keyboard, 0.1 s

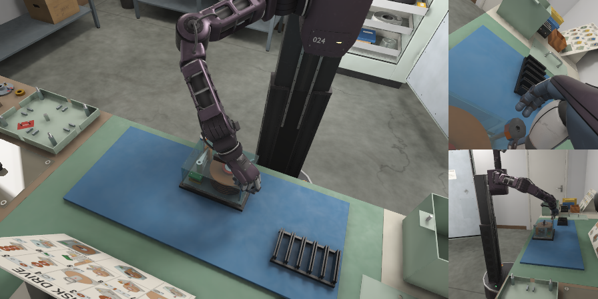R 93 670 470, -1 100 0, 82 1 -57, 34, tips 6 14 105, 20 60 105, 6 60 105, -8 33 55, -18 33 50. Base. Camera 799, 4 74 67, 100 -5 0

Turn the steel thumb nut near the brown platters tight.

> a8 w5 x4
